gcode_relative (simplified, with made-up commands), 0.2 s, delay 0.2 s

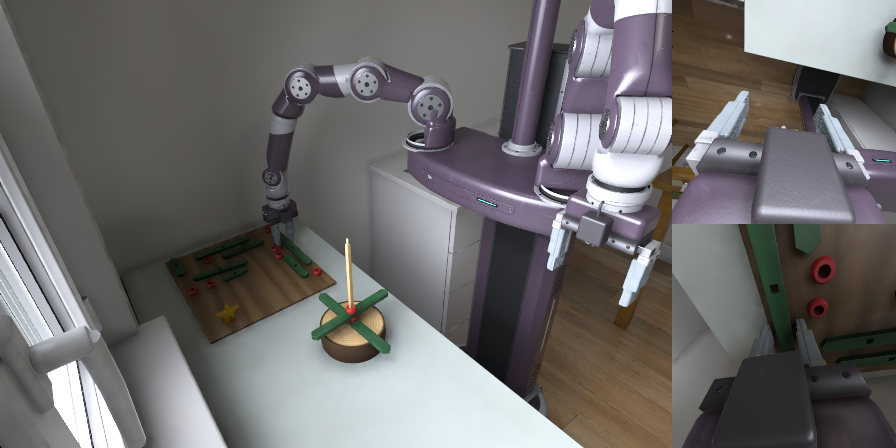R 364 -491 804, 1 0 -100, 100 -2 1, 35. L 282 346 1121, 0 0 -100, 0 -100 0, 94. Base. Camera 842 544 1529, -47 -71 -52, -81 58 -6

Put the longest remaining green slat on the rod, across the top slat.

T1 G91 G1 X-0.1 Y-0.4 Z-0.2 A0.0 B0.0 C0.0 S12.4
